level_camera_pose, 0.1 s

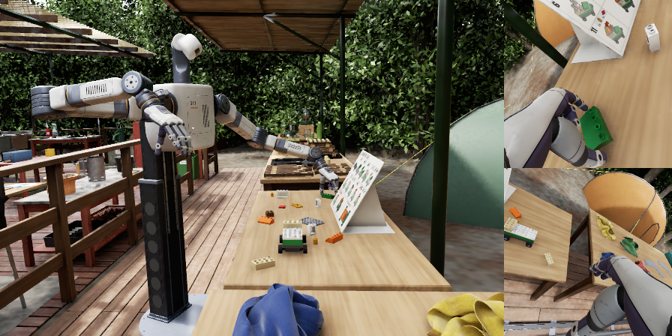R -233 112 1110, 0 100 0, 88 0 -48, 96, tips 15 -12 123, 21 106 124, 4 106 125, -13 107 122, -28 104 102. L 384 449 1954, 0 100 0, -66 0 75, 51, tips 15 -1 125, 15 -92 125, 7 -43 74, -10 -40 66, -21 -39 60. Base. Camera 468, -1 15 99, 100 4 0
R442528528500600500588500452096t500500500i500500500m500500500r500500500l500500500 L596612738500600500434500575051t500500500i500500500m500500500r500500500l500500500 B500500500

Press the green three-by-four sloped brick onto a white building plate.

L596612739500600500434500575050t500498500i500502500m499500500r500501500
